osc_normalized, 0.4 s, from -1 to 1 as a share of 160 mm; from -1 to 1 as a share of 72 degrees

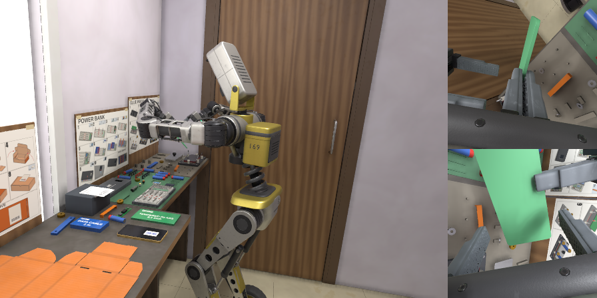R 420 -133 224, 51 51 -70, 49 49 72, 89. L 436 -61 218, -49 -49 -72, 51 51 -70, 3. Base. Camera -473 1175 515, 44 -87 -23, -88 -46 7

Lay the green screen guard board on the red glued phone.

[0.093, 0.101, -0.135, 0.003, -0.002, 0.000, -0.61, 0.000, 0.000, 0.000, 0.000, 0.000, 0.000, 1.00, 0.000, 0.000, 0.000]
